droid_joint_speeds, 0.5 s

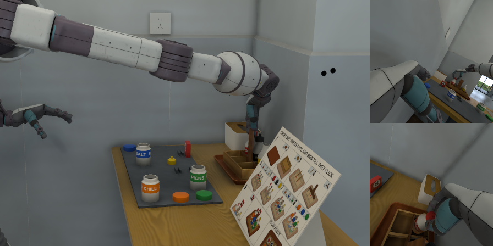R joints 88 38 -83 40 113 -52 -53, 919 -398 134, 0 0 -100, 73 68 0, 22, tips 21 36 153, 33 77 154, 8 79 153. L joints -27 30 -5 134 81 -10 -1, 371 116 139, 35 -85 -38, -92 -25 -29, 119, tips 21 14 152, 30 -130 154, 6 -130 154. Torso joints 532. Base. Camera -662 -1641 672, 68 69 -25, 72 -69 2

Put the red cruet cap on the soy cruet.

[-0.03, -0.04, 0.03, -0.08, 0.01, 0.00, -0.06, 0.94, 0.000, 0.000, 0.000, 0.000, 0.000, 0.000, 0.000, 0.000, 0.000, 0.01, -0.02, 0.01, 0.00, -0.04, -0.03, 0.04, 0.00, 0.000, 0.000, 0.000, 0.000, 0.000, 0.000, 0.000, 0.000, 0.000, -0.002, 0.000, 0.000, 0.000]
